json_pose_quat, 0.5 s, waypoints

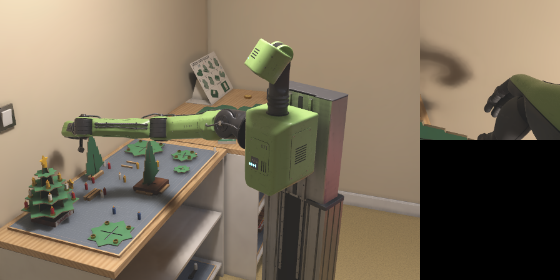R 304 -830 237, -66 -50 -56, 53 -84 13, 36, tips 15 22 125, 23 72 125, 7 72 125, -10 40 66. Base. Camera 1109 849 949, -62 -68 -38, -73 68 -1
{"arm": {"position": [0.304, -0.830, 0.237], "rotation": [0.183, 0.856, 0.218, -0.431], "gripper": 0.036, "thumb": [0.015, 0.022, 0.125], "index": [0.023, 0.072, 0.125], "middle": [0.007, 0.072, 0.125], "ring": [-0.010, 0.040, 0.066]}, "base": [0.000, 0.000, 0.000]}

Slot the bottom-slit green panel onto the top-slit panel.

{"arm": {"position": [0.300, -0.830, 0.111], "rotation": [0.167, 0.862, 0.222, -0.425], "gripper": 0.035}}
